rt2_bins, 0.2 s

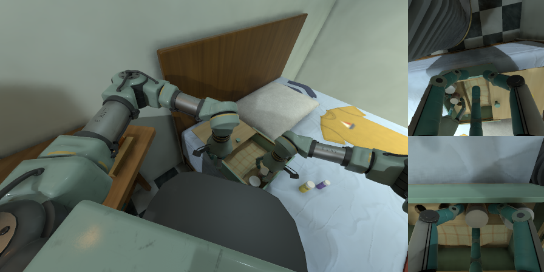R 462 -192 583, 1 2 -100, -40 92 1, 52, tips 0 -34 147, 29 17 146, -30 17 146. L 387 42 719, 0 0 -100, 28 96 0, 30, tips 0 23 147, 20 -12 147, -20 -11 147. Base. Camera 100 20 1211, 62 17 -77, 26 -96 0

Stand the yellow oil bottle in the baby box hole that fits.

0 128 127 148 128 128 128 162 128 128 128 128 128 128 128 128 128 128 128 128 128 128 128 200 128 128 128 128 128 128 128 128 128 128 128 128
